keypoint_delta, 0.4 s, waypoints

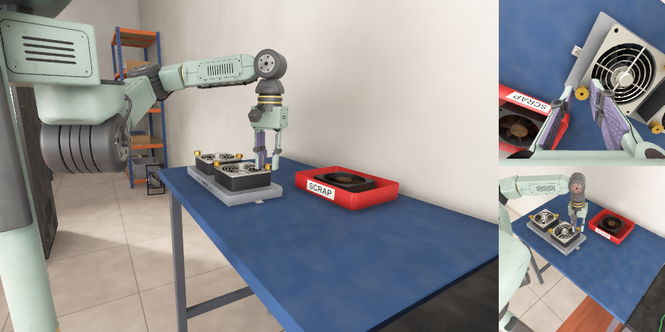R 52 164 715, 0 100 0, -84 0 55, 29. Base. Camera 255, 0 24 97, 100 -1 0

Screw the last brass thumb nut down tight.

R501500500503500545495500454 B500500500
